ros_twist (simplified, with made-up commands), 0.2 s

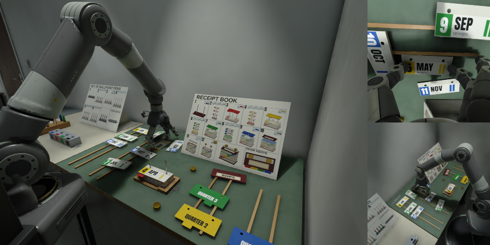R 563 -239 26, 1 -1 -100, 87 -49 1, 93, tips 0 -60 175, 30 110 168, 0 56 178, -30 113 167. Base. Camera -286 -435 449, 93 7 -35, 7 -100 -3

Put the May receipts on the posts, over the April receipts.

twist: {linear: {x: -0.001, y: 0.000, z: 0.020}, angular: {x: 0.00, y: 0.00, z: 0.00}}
gripper: {position: 0.077}
thumb: {thumb_x: 0.000, thumb_y: 0.018, thumb_z: 0.000}
index: {index_x: 0.000, index_y: -0.021, index_z: 0.013}
middle: {middle_x: 0.000, middle_y: -0.025, middle_z: -0.002}
ring: {ring_x: 0.000, ring_y: -0.023, ring_z: 0.011}
cmd_vel: {linear: {x: 0.000, y: 0.000}, angular: {z: 0.00}}
